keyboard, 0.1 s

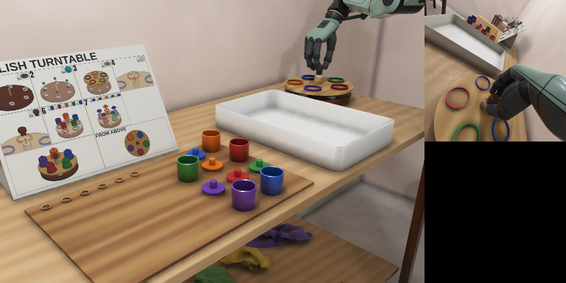R 391 314 1478, 0 100 -2, -84 -1 -55, 28, tips 20 32 149, 31 78 150, 8 79 150, -14 48 80. Base. Camera 1245, 0 38 92, 100 1 0

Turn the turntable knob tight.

> x15 thumb 1 5 -1 index 0 3 0 middle 0 -3 -1 ring 0 0 -1
